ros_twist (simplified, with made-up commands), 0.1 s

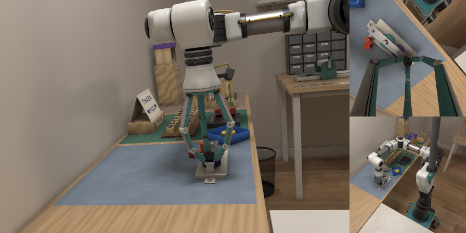R 440 152 54, -1 2 -100, -25 97 2, 22, tips 0 -18 199, 15 9 200, -15 8 199. Camera 339 811 311, 24 -94 -23, -97 -22 -12

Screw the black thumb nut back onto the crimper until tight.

twist: {linear: {x: 0.002, y: 0.001, z: 0.004}, angular: {x: 0.00, y: -0.08, z: 2.07}}
gripper: {position: 0.024}
thumb: {thumb_x: 0.000, thumb_y: 0.000, thumb_z: 0.000}
index: {index_x: 0.000, index_y: 0.000, index_z: 0.000}
middle: {middle_x: -0.006, middle_y: 0.014, middle_z: 0.004}
